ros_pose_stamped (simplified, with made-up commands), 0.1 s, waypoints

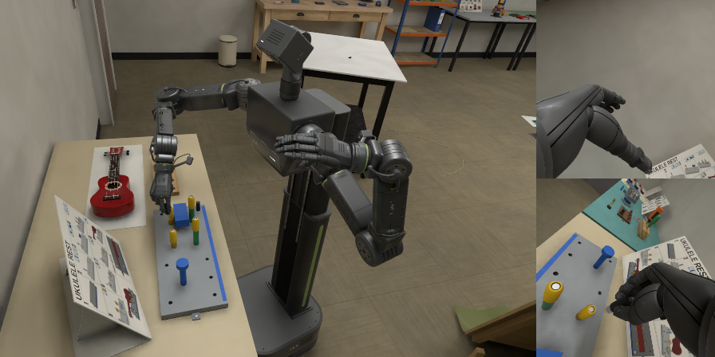R 459 -37 1017, 0 0 -100, 50 86 0, 8, tips 13 29 105, 21 49 106, 5 50 105, -8 35 47, -18 35 42. L 312 382 1432, 56 -63 -53, -67 4 -75, 81, tips 13 10 103, 18 -89 104, 3 -90 105, -11 -90 102, -24 -88 86. Base. Camera 736 905 1844, -47 -66 -58, -85 52 9
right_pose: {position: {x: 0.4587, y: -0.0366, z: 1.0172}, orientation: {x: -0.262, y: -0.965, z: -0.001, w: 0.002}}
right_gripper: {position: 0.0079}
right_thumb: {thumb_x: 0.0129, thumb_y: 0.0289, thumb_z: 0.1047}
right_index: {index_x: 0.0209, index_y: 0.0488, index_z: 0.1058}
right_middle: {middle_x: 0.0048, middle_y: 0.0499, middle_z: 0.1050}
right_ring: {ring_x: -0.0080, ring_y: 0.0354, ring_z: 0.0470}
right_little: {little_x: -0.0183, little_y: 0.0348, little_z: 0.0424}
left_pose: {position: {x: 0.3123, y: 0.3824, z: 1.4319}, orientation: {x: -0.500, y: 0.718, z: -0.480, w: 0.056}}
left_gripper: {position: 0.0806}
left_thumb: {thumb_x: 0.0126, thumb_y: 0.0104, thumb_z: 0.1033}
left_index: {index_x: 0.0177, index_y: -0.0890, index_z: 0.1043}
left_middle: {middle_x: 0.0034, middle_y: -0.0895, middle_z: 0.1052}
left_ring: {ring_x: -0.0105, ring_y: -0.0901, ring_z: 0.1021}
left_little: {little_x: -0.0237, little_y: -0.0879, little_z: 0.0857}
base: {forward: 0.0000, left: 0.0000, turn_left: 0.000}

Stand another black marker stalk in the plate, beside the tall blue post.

right_pose: {position: {x: 0.4988, y: 0.0704, z: 1.0127}, orientation: {x: -0.283, y: -0.959, z: 0.000, w: -0.002}}
right_gripper: {position: 0.0000}
right_thumb: {thumb_x: 0.0154, thumb_y: 0.0443, thumb_z: 0.0996}
right_index: {index_x: 0.0186, index_y: 0.0396, index_z: 0.1025}
right_middle: {middle_x: 0.0046, middle_y: 0.0430, middle_z: 0.1021}
right_ring: {ring_x: -0.0081, ring_y: 0.0347, ring_z: 0.0478}
right_little: {little_x: -0.0177, little_y: 0.0339, little_z: 0.0432}
left_pose: {position: {x: 0.3121, y: 0.3828, z: 1.4319}, orientation: {x: -0.500, y: 0.720, z: -0.478, w: 0.053}}
base: {forward: 0.0002, left: 0.0008, turn_left: -0.001}
